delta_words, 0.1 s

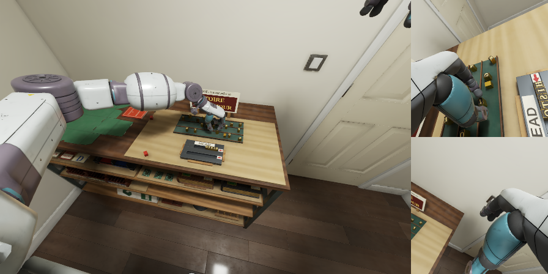R 395 43 406, 0 100 0, 20 0 98, 119, tips 21 -14 152, 30 130 154, 6 130 155. L 54 554 577, 1 100 -1, -99 1 -16, 10, tips 21 -37 153, 23 -80 155, 8 -54 93. Base. Head 12 47. Camera 626, 0 74 68, 100 0 0

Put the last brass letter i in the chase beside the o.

R right 0 L right 3 down 1 away 3 tipaway 0 close 1t500500500i500500500m500500500 B500500500
